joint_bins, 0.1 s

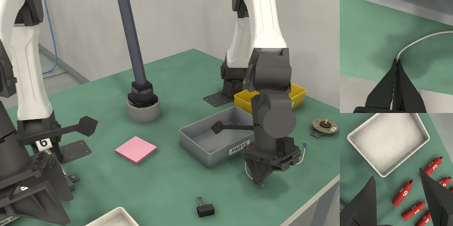R joints -24 -14 123 53 74 86, 348 -329 123, 39 14 -91, 89 -32 33, 75. L joints 35 26 97 41 99 38, 398 69 14, 32 -2 -95, -8 100 -5, 3. Camera 753 -386 537, -71 45 -54, 54 84 -1

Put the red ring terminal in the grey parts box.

128 128 128 128 128 128 255 128 128 123 135 128 128 0
